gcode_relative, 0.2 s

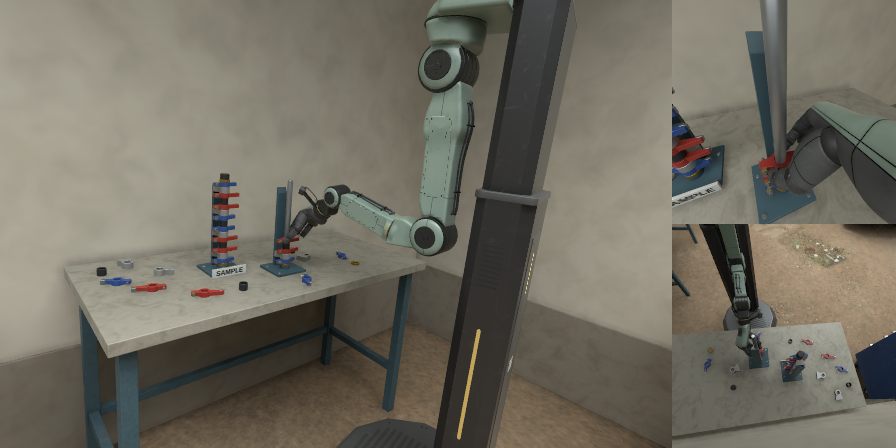R 583 -33 862, 44 37 -82, 65 -76 0, 21, tips 21 28 149, 21 82 150, 8 54 77, -13 52 68. Base. Camera -264 945 1205, 54 -81 -21, -82 -57 9

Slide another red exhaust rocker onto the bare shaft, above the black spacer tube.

G91 G1 X0.0 Y0.0 Z0.0 A0.0 B0.0 C0.0 S26.6
M100 (thumb) -0.6 0.5 0.0
M100 (index) -0.2 -1.0 0.7
M100 (middle) 0.0 0.0 3.0
M100 (ring) 0.0 -1.5 5.6
